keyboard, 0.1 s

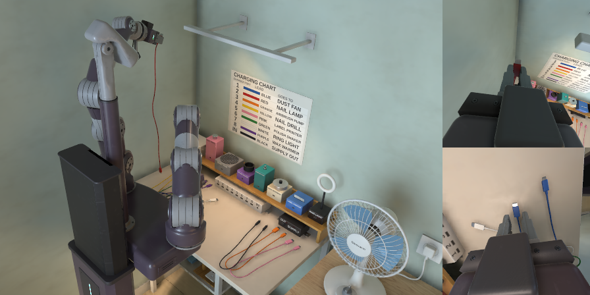R -60 1100 1392, 17 97 -19, -74 0 -68, 26. L -227 480 1617, 39 42 82, 87 10 -47, 15. Base. Camera 1154, 2 51 86, 100 -4 0

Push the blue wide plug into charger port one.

R> f8 q1 L> x15
